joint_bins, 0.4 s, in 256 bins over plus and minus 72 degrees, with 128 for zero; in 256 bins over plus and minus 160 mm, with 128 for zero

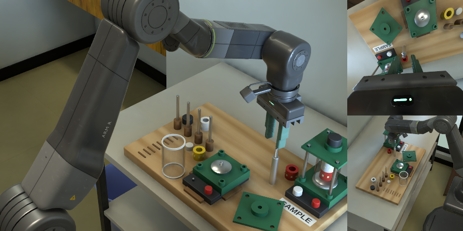R joints 3 42 68 0 69 11, 629 -95 172, 0 0 -100, 24 97 0, 32. Torso joints 457. Base. Camera -182 -663 946, 53 60 -59, 75 -66 0

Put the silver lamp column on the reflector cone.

129 130 126 128 128 128 74 128 128 128 128
